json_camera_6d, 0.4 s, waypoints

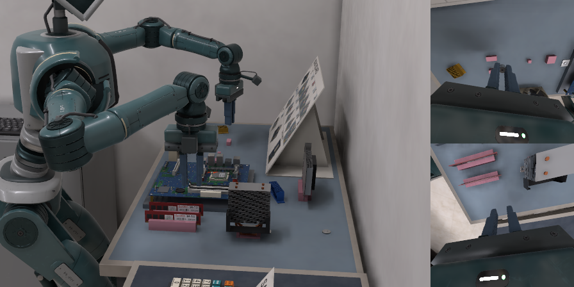R -51 79 1448, 0 94 33, 100 3 -8, 21. L 45 -74 2074, 0 94 33, -41 30 -86, 12. Base. Camera 708, 0 -94 -33
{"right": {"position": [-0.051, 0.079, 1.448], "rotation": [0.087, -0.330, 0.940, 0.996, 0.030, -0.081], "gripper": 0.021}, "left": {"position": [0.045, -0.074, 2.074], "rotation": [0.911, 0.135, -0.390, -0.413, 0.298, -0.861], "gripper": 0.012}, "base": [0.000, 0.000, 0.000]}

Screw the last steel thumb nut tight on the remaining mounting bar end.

{"right": {"position": [-0.051, 0.080, 1.447], "rotation": [0.086, -0.331, 0.940, 0.996, 0.029, -0.081], "gripper": 0.021}, "left": {"position": [0.025, -0.051, 1.977], "rotation": [0.992, -0.039, 0.122, 0.128, 0.321, -0.938], "gripper": 0.000}, "base": [0.000, 0.000, 0.000]}
